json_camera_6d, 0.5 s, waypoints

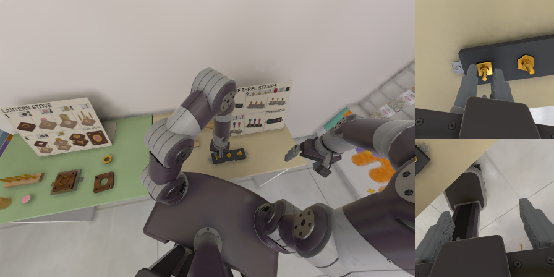R 361 89 533, 0 49 87, 94 29 -16, 94. L 61 89 786, 0 50 87, 99 14 -9, 22. Base. Camera 782, 0 -50 -87
{"right": {"position": [0.361, 0.089, 0.533], "rotation": [0.331, -0.822, 0.464, 0.944, 0.288, -0.162], "gripper": 0.094}, "left": {"position": [0.061, 0.089, 0.786], "rotation": [0.169, -0.856, 0.489, 0.986, 0.144, -0.088], "gripper": 0.022}, "base": [0.000, 0.000, 0.000]}

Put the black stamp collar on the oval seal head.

{"right": {"position": [0.360, 0.089, 0.532], "rotation": [0.331, -0.822, 0.463, 0.944, 0.288, -0.163], "gripper": 0.094}, "left": {"position": [0.002, 0.006, 0.801], "rotation": [0.474, -0.764, 0.437, 0.880, 0.409, -0.240], "gripper": 0.025}, "base": [0.000, 0.000, 0.000]}
